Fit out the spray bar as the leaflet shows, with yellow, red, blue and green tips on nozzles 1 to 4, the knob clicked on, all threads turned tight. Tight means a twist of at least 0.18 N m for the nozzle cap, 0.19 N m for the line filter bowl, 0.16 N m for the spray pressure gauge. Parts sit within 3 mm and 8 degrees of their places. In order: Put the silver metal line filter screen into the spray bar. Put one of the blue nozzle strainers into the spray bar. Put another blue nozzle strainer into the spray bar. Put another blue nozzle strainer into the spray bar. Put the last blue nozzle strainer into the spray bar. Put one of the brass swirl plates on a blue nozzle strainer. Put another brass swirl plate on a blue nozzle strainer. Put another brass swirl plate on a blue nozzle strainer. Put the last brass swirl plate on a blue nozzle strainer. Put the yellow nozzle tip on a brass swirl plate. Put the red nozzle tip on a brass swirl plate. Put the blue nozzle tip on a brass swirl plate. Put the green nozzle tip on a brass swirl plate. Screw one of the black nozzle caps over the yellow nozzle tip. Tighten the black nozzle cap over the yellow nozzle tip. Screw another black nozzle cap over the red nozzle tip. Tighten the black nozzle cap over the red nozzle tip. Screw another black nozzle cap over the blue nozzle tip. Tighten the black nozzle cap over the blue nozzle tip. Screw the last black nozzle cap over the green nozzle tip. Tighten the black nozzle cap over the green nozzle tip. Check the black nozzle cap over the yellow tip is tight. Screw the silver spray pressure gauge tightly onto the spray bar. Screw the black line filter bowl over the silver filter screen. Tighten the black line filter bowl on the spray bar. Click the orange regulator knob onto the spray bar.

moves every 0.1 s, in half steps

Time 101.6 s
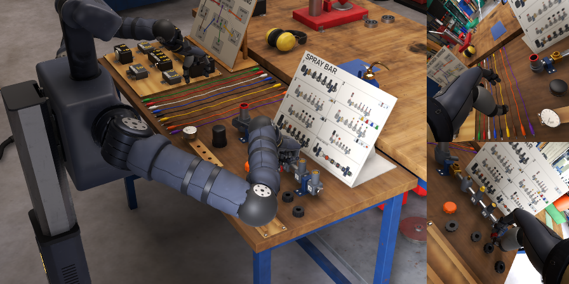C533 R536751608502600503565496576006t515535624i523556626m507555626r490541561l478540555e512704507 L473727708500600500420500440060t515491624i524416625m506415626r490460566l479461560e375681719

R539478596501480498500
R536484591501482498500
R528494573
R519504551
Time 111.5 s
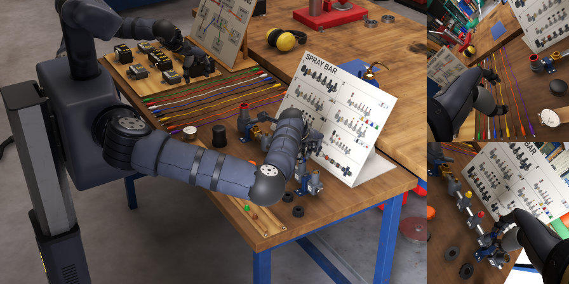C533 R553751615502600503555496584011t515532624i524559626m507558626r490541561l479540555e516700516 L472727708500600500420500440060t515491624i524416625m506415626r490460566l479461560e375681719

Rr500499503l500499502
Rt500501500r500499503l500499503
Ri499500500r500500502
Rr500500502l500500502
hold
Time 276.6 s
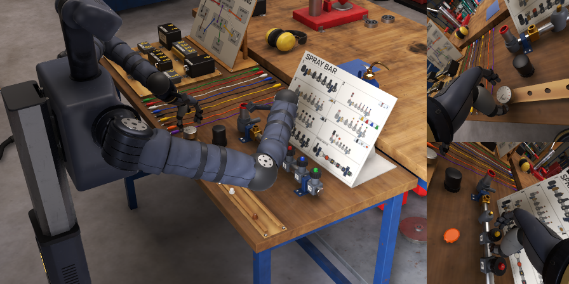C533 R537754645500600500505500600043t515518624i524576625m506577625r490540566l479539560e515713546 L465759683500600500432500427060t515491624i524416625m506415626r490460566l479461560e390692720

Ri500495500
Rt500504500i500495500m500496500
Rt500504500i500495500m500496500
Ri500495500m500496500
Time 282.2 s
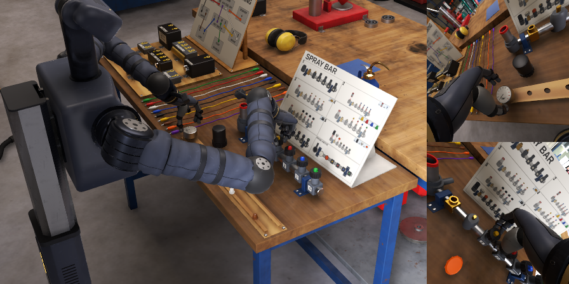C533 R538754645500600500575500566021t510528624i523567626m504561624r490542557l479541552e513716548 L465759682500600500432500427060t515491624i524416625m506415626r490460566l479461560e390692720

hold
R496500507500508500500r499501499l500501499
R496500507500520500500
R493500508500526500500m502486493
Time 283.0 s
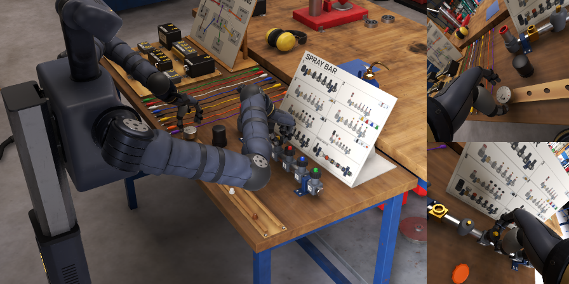C533 R538754644501600500591499540018t505530623i524565625m507560624r490543556l478542551e511718554 L465759682500600500432500427060t515491624i524416625m506415626r490460566l479461560e390693720

R492498510500526500500
R493498508499518502500t520536484
hold
hold
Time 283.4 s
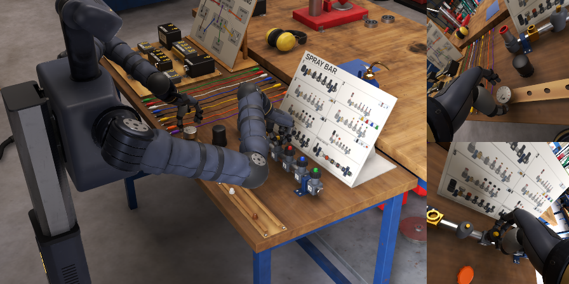C533 R538754644500600500595500531015t504531622i524565625m503558623r490543556l478542551e510719557 L465759682500600500432500427060t515491624i524416625m506415626r490460566l479461560e390693720

Rt522535484i497481493m502487493
R499500504500500500500
Rt520534484i497480493m501494497
R496498511i497479492 L498502506
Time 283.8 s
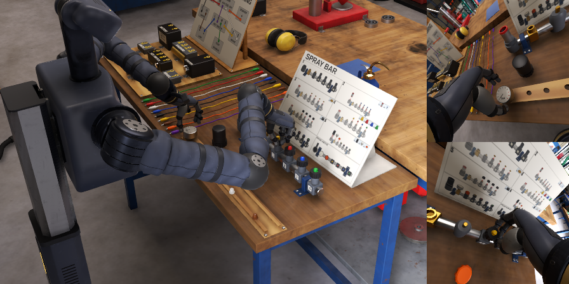C533 R538754643501600500595500530009t509534622i523565625m505550619r490543556l478542551e510719556 L464759682501600500432501427060t515491624i524416625m506415626r490460566l479461560e390692720

Rm501499500
Rt517532485i497480492m500499499
R495498515t509516495i498490497m500499500
R493498521t499500500i499500500m499500500
R491498520t500498500i500502500m500501500
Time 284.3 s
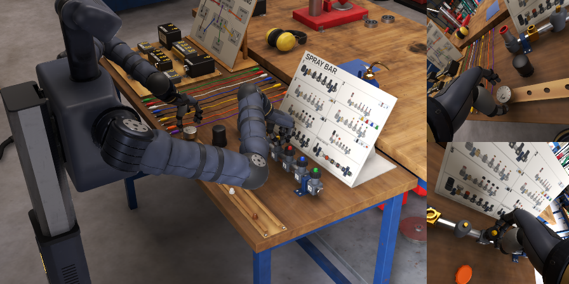C533 R538754643501600499596500530011t507532623i523566625m505550620r490543556l478542551e510719556 L464759682500600500432501427060t515491624i524416625m506415626r490460566l479461560e390692720

Rt501498500i500503500m500503500
Rt502497500i500504500m500505500
Rt504491501i500508500m500515503r500499502l500499502
Rt507486501i500509500m500524505r501497504l500499503
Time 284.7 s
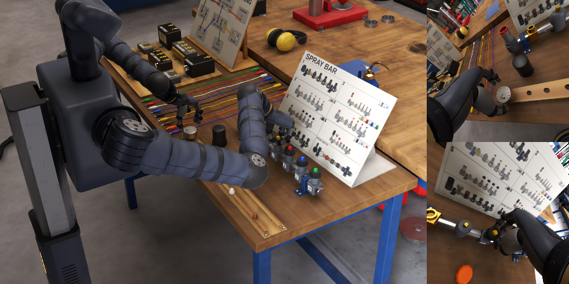C533 R538755643500600499596500529020t509527623i523572625m504553619r490543557l478542552e510719557 L464759682500600500432500427060t515491624i524416625m506415626r490460566l479461560e390692720

Rt507488501i500504500m501529506r500498506l501498505
Rt504495501m503521503r500499504l500500503
R500500500t501500500m502504501l500500502
R502498494t500502500m501495500r500500502l500500502 L501498496
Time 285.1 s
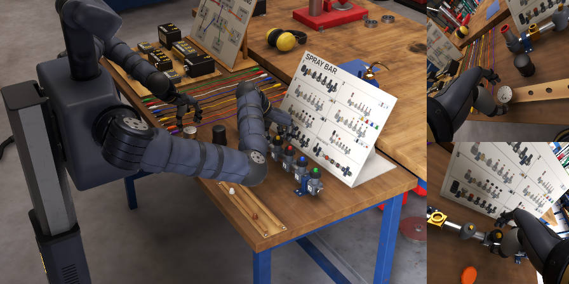C533 R537754646500600500595500531047t515517624i523576625m507582625r490540562l478541556e510719558 L464759683500600500432500427060t515491624i524416625m506415626r490460566l479461560e390692720

Rr500500502 L501498496
Rr500500502
Rr500500502l501500501
hold
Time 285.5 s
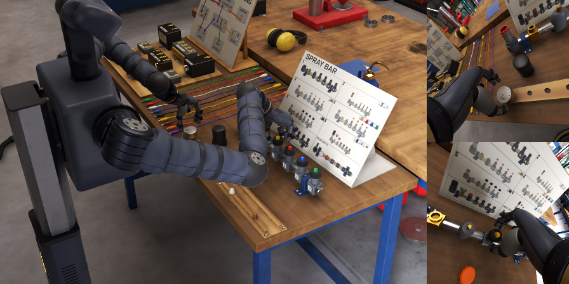C533 R537754646500600500595500530043t515518624i523576625m507576625r490540565l478540558e510719557 L465759683500600500432500427060t515491624i524416625m506415626r490460566l479461560e390693720

R497500501l500499501 L498500499
Rl500499501
R497500501
R497502503t500504500i501495500m500496500
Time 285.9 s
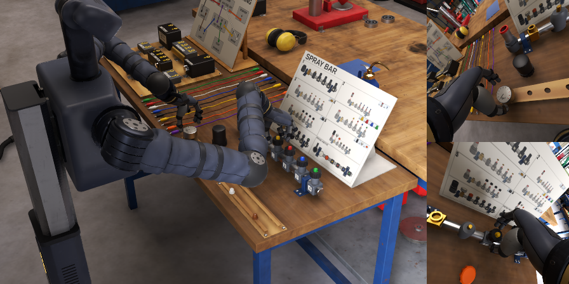C533 R537754646500600500595500530043t515518624i523576625m507576625r490540566l478539559e510719558 L464759682501600500432500427060t515491624i524416625m506415626r490460566l479461560e390693720

hold
R500500500t500504500i500495500m500496500 L500500500
Rt500503500i500495500m500496500
Rt500503500i500495500m500496500
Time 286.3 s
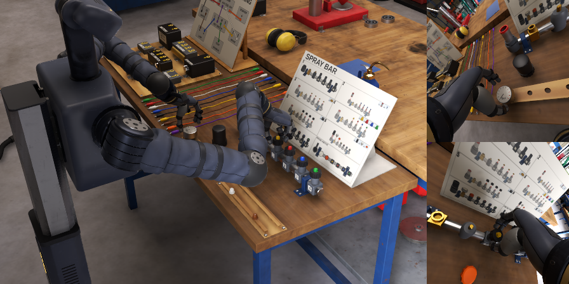C533 R537754646500600500595500530032t515523624i524569625m506571625r490540566l478539559e510719558 L464759683500600500432500427060t515491624i524416625m506415626r490460566l479461560e390693720

Rt500503500i500495500m500496500
Rt500504500i500495500m500501500
Rt500504499i499497499m500498499
Rt501514497i499494498m499493498r500500498l501500498
Rt502523493i498489496m499489496r500500497
Rt502524492i498488496m499489496r500500497l501500497
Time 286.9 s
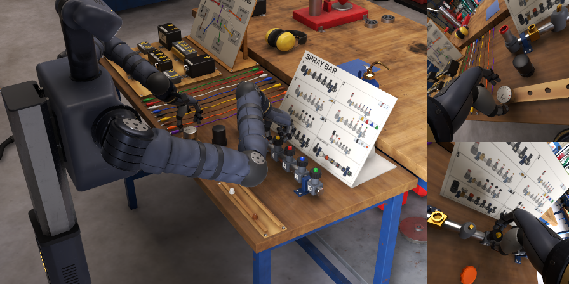C533 R537754646500600500595500530026t515525624i524565625m506568625r490540564l479539558e510719558 L464759683500600500432500427060t515491624i524416625m506415626r490460566l479461560e390693720

Rt502525492i498487496m500488496r500500497
Rr500500497l501500498
Rr500500497l500500498
Rr500500497l500500498
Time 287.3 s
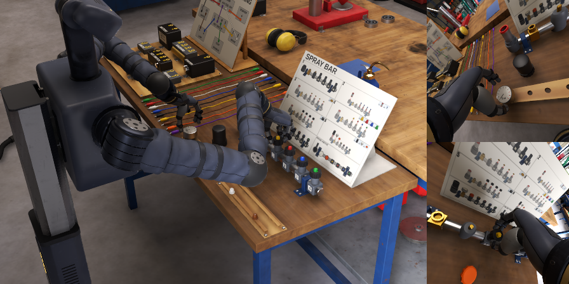C533 R537754646500600500595500531025t515526624i524565625m506568625r490540561l479539555e510719558 L464759683500600500432500427060t515491624i524416625m506415626r490460566l479461560e390693720

hold
Rr500501498l500501498
hold
R499498497
Rr500501498l500501499
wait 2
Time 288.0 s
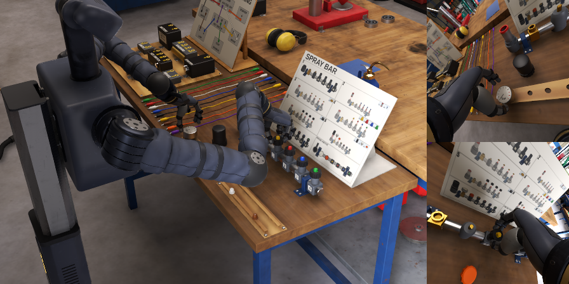C533 R537754646500600500595500531025t515526624i524565625m506568625r490541557l478541552e510719558 L464759683500600500432500427060t515491624i524416625m506415626r490460566l479461560e390693720

R499498497500518500500r499502499l500501499
R499498497500538500500
R501500498500548500500
R499498497500548500500
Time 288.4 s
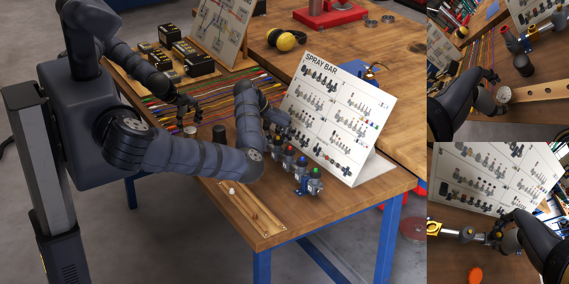C533 R537754646500600500600500509025t511526624i524564625m506568625r490543556l478542551e508719563 L464759683500600500432500427060t515491624i524416625m506415626r490460566l479461560e390693720

R499498496500548500500t508524492m499487495
R500500494500546500500
R500498494498536499500t512524493m499486495
R498498493498526499500t515524493e494490523
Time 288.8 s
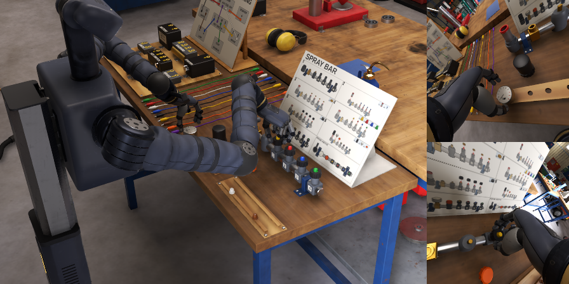C533 R537754647500600500598500480024t506527623i525563625m506569625r490543556l478542551e504719571 L464759683500600500432500427060t515491624i524416625m506415626r490460566l479461560e390693720

R499498497502490501500
Rt516524492m499485494
Rt508523492m499484494
hold
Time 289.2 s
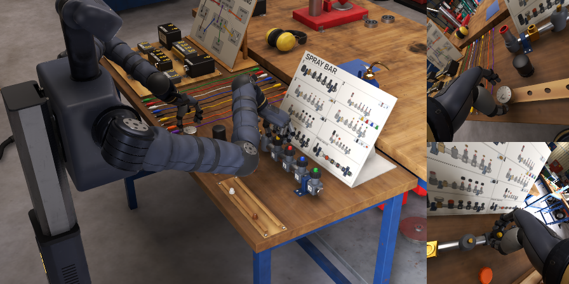C533 R537754647500600502599500485023t517528624i524563625m506569625r490543556l478542551e505719570 L465759682500600500432500427060t515491624i524416625m506415626r490460566l479461560e390693720

Rt504522492m500485494
R498498499500500500500
hold
hold
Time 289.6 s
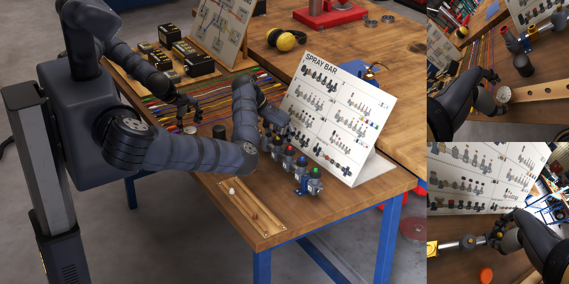C533 R537754647500600501599500485023t516528624i524563625m506569625r490543556l478542551e505719570 L464759683500600500432500427060t515491624i524416625m506415626r490460566l479461560e390693720

hold
R498498499500500500500
hold
hold
hold
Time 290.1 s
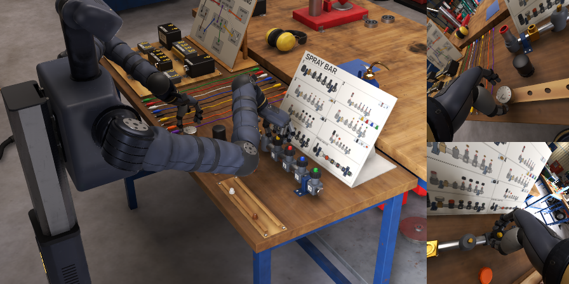C533 R537754647500600501599500486023t516528624i524563625m506569625r490543556l478542551e505719570 L464759683500600500432500427060t515491624i524416625m506415626r490460566l479461560e390693720

R498498499500500500500t503522493
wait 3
R499498497500496500500t503518495i498492498m499488496
R498498495500494500500t501507498i499497499m500495498
R498498495500496500500t500499500i500501500m500501500
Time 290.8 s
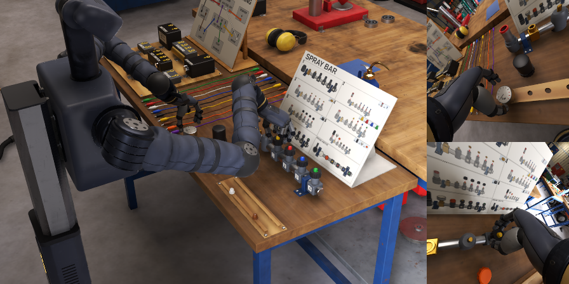C533 R537754647500600501599500489025t517527624i524564625m506570625r490543556l478542551e505719569 L464759683500600500432500427060t515491624i524416625m506415626r490460566l479461560e390693720

R499500496500498500500t500498500i500502500m501502500
Rt500497500i500502500m500503500
R499500497t500496500i500503500m500504500
Rt499493500i499509500m500506500r500499502l500500502
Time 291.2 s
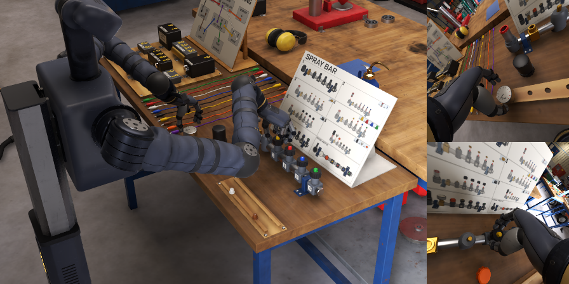C533 R537754646500600501599500489033t516523624i525568625m506574626r490543556l478542551e506719568 L464759683500600500432500427060t515491624i524416625m506415626r490460566l479461560e390693720

Ri499510500m500502500r500498506l501498505
Ri499507500r500499504l501497505
R500492500t499496501i500504500m500502500l501498504
R500472500r501498504l500500503
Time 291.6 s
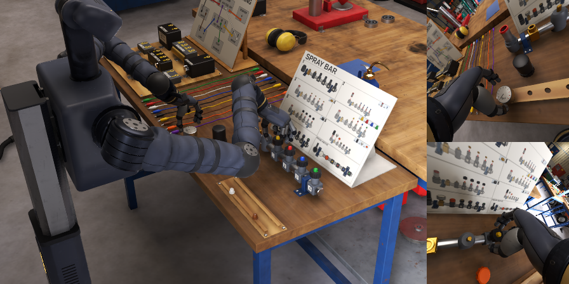C533 R537753646500600501599500489045t515517624i524578625m506577626r490541561l478539557e506719568 L464759683500600500432500427060t515491624i524416625m506415626r490460566l479461560e390693720

R500458494500498500500l500500502
R498464480500496500500t500499500r500499503l500500502
R496476456500492500500r500500502e522492455
R493482428500490500500l501500501e533488423
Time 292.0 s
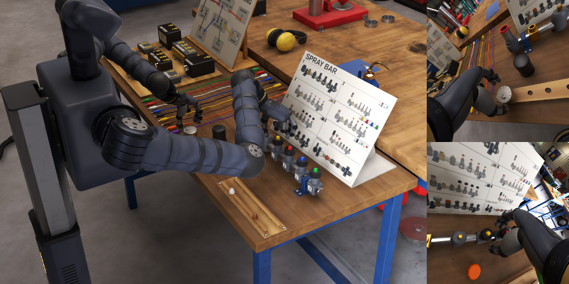C533 R536746640501600501600500493048t515515625i524578625m506578626r490539565l478539559e509717564 L464759683501600500432500427060t515491624i524416625m506415626r490460566l479461560e390692720

R493486404500492500500r500501501e531494403
R491490396499492502500e521504397
R490492393499492502500e511506394
R490494393499490502500
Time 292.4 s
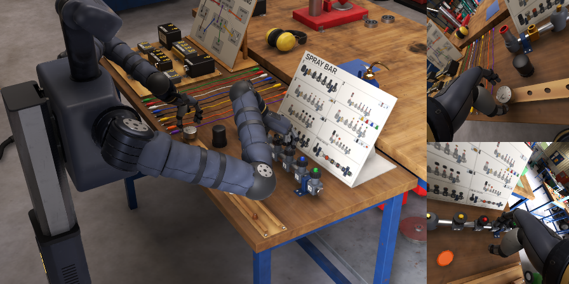C533 R534744618501600502600499499048t515515625i524578625m506578626r490540566l479539559e514717542 L464759683500600500432500427060t515491624i524416625m506415626r490460566l479461560e390693720

R490494395498490499500
R490496393497492501500
R490496393499492502500
R490498393499492502500e474480379
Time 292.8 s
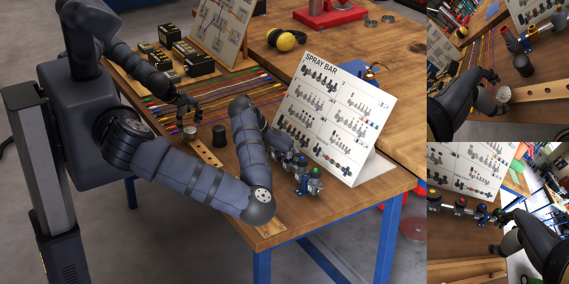C533 R532743595500600502600500506048t515515625i524578625m506578626r490540566l479539559e511716517 L464759683500600500432500427060t515491624i524416625m506415626r490460566l479461560e390693720

R490498393500492500500e466468378
R490498395500492500500
R490498395499490502500
R491500396499490502500
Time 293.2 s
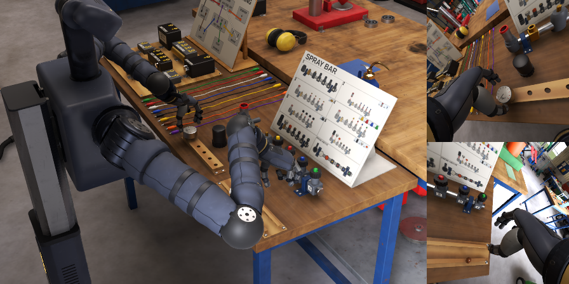C533 R530743572500600501599500513048t515515625i524578625m506578626r490540566l479539559e502708491 L464759683500600500432500427060t515491624i524416625m506415626r490460566l479461560e390693720

R492500394500492500500
R490500393500492500500
R490500395500492500500
R490500395500492500500
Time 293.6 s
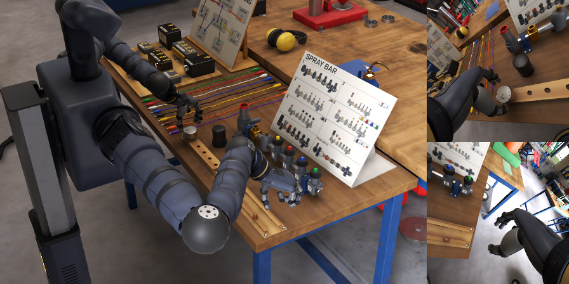C533 R529743549500600501598499519048t515515625i524578625m506578626r490540566l479539559e484688468 L464759682500600500432500427060t515491624i524416625m506415626r490460566l479461560e390692720

R490502393500492500500
R490502395500490500500
R491504396500490500500
R491506396500492500500
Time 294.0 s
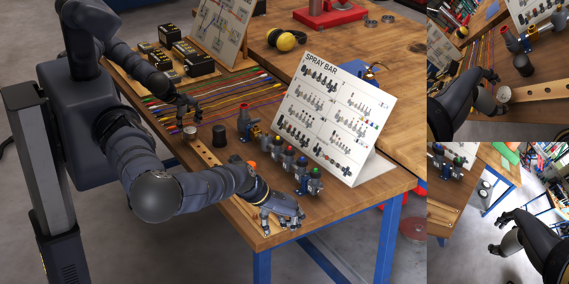C533 R527744526500600501597499526048t515515625i524578625m506578626r490540566l479539559e463661461 L464759683500600500432500427060t515491624i524416625m506415626r490460566l479461560e390692720

R493510404500494500500
R495514428
R497514454
R499508478
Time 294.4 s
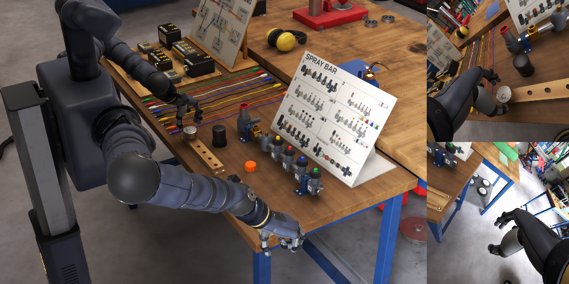C533 R525746513500600501596499528048t515515625i524578625m506578626r490540566l479539559e454651462 L464759683501600500432500427060t515491624i524416625m506415626r490460566l479461560e390693720

hold
hold
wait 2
R499500502
R499502502
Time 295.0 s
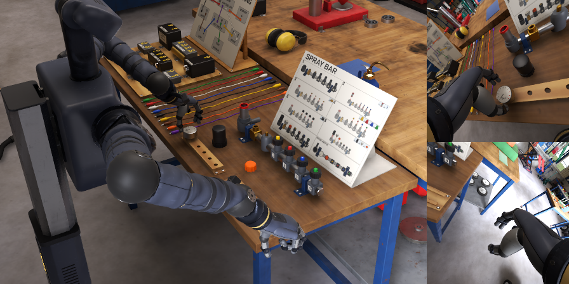C533 R526746512500600501596499528048t515515625i524578625m506578626r490540566l479539559e454650462 L464759683500600500432500427060t515491624i524416625m506415626r490460566l479461560e390693720

hold
hold
hold
L500512500
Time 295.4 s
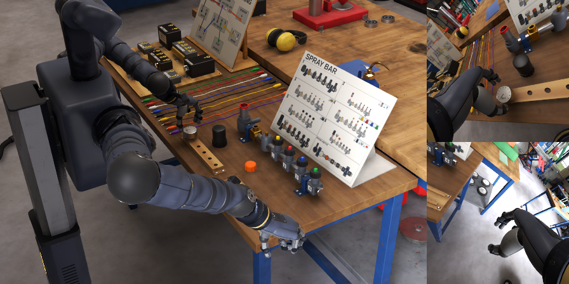C533 R525747512500600501596499528048t515515625i524578625m506578626r490540566l479539559e454651462 L464759683501600500432500427060t515491624i524416625m506415626r490460566l479461560e390693720

L499524502
L499530502
L500526500
L500516500
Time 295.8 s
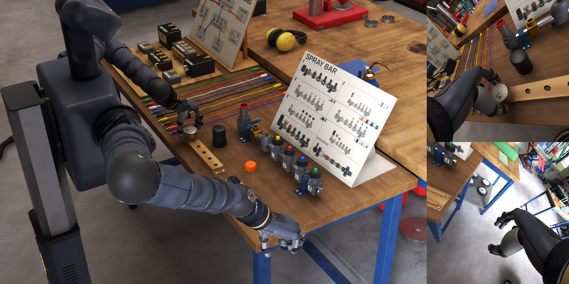C533 R526747512500600501596499528048t515515625i524578625m506578626r490540566l479539559e454651462 L464765683500600500432500427060t515491624i524416625m506415626r490460566l479461560e391695719

hold
hold
Lt500495500i500504500m500504500
Lt500494500i500505500m500505500
L500500500i500505500m500505500
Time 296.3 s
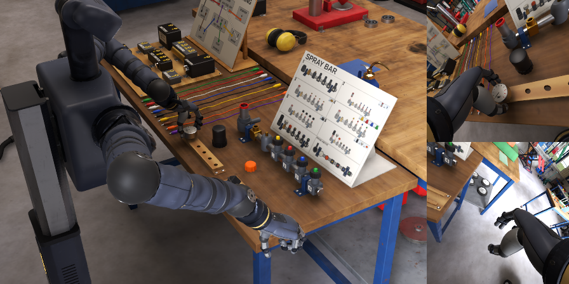C533 R525747512500600501596499528048t515515625i524578625m506578626r490540566l479539559e454651462 L464765683500600500432500427053t515487624i524419625m506419626r490460566l479461560e391695719

Lt500496500i500505500m500505500
Lt500496500i500505500m500505500
Lt500501500i500505500m500505500
Li499500500m500505500
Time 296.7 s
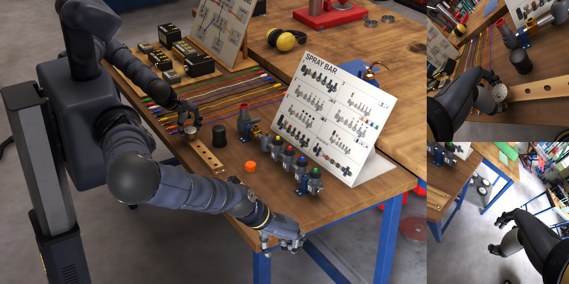C533 R525747512500600501596499528048t515515625i524578625m506578626r490540566l479539559e454651462 L464765683500600500432500427046t515485625i524424626m506424626r490460566l479461560e391695719

Lt501497500i500501500m500501500
Lt501490499i500503499m500501499r500500498l500500498
Lt501486498i500506499m500504498r500500497
Ll501500497
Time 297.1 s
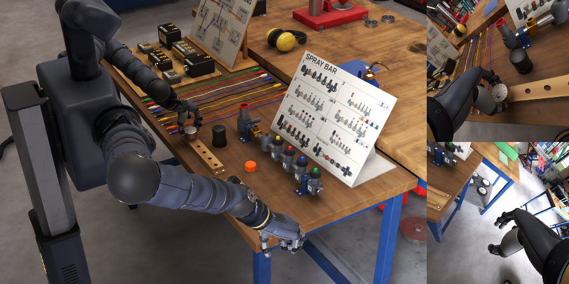C533 R525747512500600501596499528048t515515625i524578625m506578626r490540566l479539559e454651462 L464765683500600500432500427044t515484624i524424625m506425625r490460564l479460558e391695719

Li499507499m500506498r500500497
Lm500506499r500500497l501499498
Lr500500497l500500498
Lr500500497l500500498
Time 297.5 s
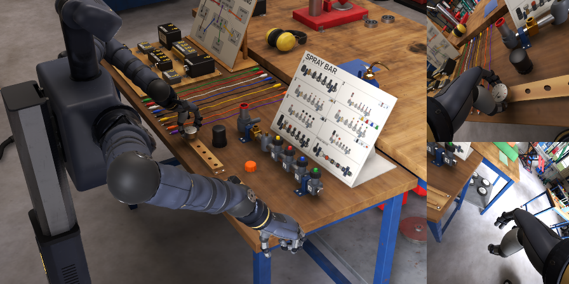C533 R526747512500600501596499528048t515515625i524578625m506578626r490540566l479539559e454651462 L464765683500600500432500427044t515484624i524424625m506425625r490460561l479460555e391695719

L500496500
L500478500500494500500r500499497l500499498
L502454501500486500500
L514432496500484500500
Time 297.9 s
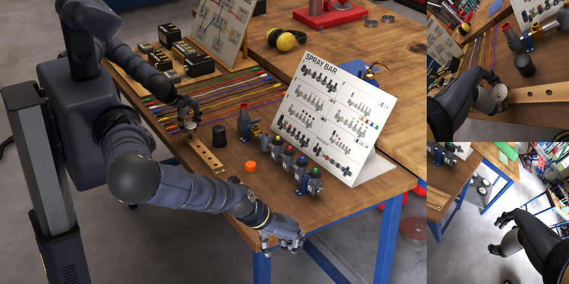C533 R525747512500600501596499528048t515515625i524578625m506578626r490540566l479539559e454651462 L465759683501600500436500423044t515484624i524425625m506425625r490459558l478459553e392694719

R500500500 L532420494500484500500t500488498r500499498l500499498e547470499
L558428492499484502500
L579442491499484502500
L592460489500484500500r500498499
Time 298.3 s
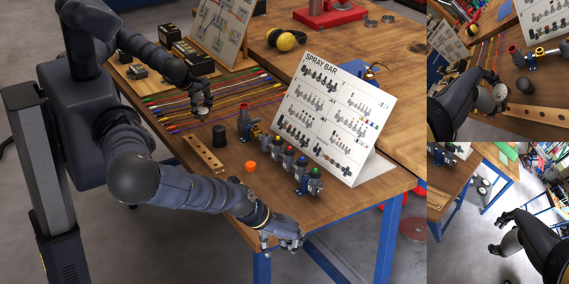C533 R526747512500600501596499528048t515515625i524578625m506578626r490540566l479539559e454651462 L478745681500600500446500416044t514484624i524425625m506425625r490458556l478458551e405689718

L597474489502484501500
L598486487502484501500
L599494488501484498500e590500459
L599502488501484498500e585498455
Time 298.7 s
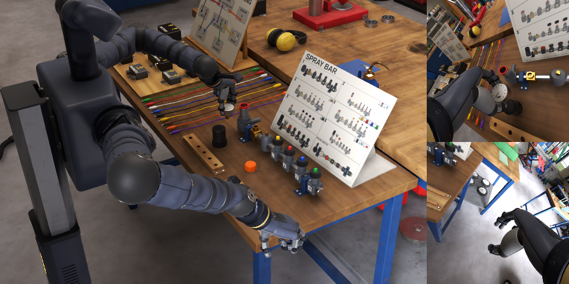C533 R526747512500600501596499528048t515515625i524578625m506578626r490540566l479539559e454651462 L500742679500600500457500410044t514484624i524425625m506425625r490457556l478458551e426689711

L599508490501486498500
L592514489501486498500
L582520490501486498500
L557526494501490498500
